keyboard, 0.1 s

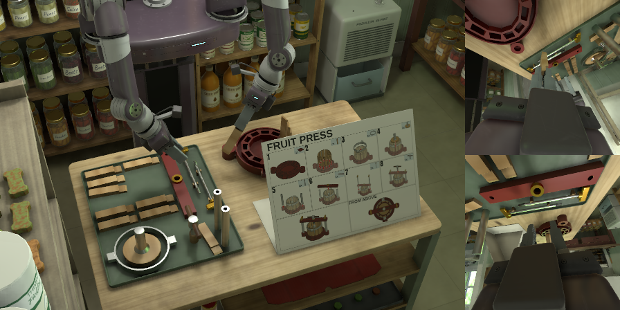R -140 1169 1217, 52 84 15, -33 3 94, 31. L 31 1121 1287, -45 87 -18, -29 -33 -90, 7. Base. Camera 2173, 0 69 72, 100 -1 0

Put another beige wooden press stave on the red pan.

R> a12 f11 s13 k1 j5 L> d16 w3 i5 q10 l2 x7
